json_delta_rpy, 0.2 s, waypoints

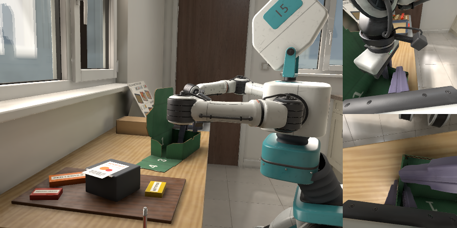R 543 -99 796, 16 2 -99, -5 100 1, 15. L 472 -96 872, 38 -71 -60, -87 -49 3, 0. Base. Camera -40 1168 1163, 45 -88 -16, -89 -46 3

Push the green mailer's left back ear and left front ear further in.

{"right": {"position": {"x": 1.1, "y": -2.5, "z": -9.5}, "rotation": {"roll": -0.4, "pitch": 0.0, "yaw": 0.2}}, "left": {"position": {"x": 0.8, "y": 1.8, "z": -9.5}, "rotation": {"roll": 3.1, "pitch": 2.0, "yaw": 0.2}}, "base": {"forward": -0.5, "left": 0.0, "turn_left": 0.0}}
